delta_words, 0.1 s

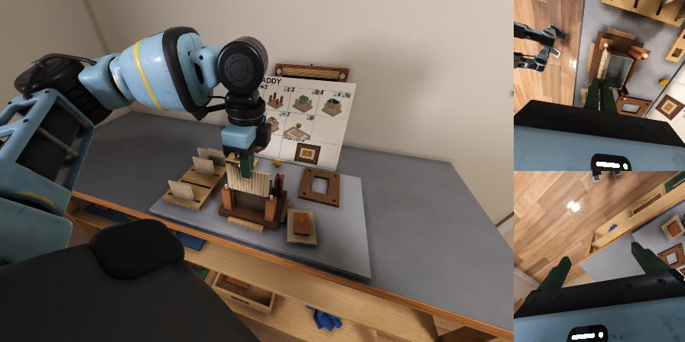R 301 152 23, 0 100 0, -77 0 64, 110. L -20 272 332, 0 100 0, 32 0 95, 5. Head 40 39. Camera 1291, 0 64 77, 100 0 0

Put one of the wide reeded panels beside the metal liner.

R right 0 tipaway 0 L down 6 tipaway 0 close 5
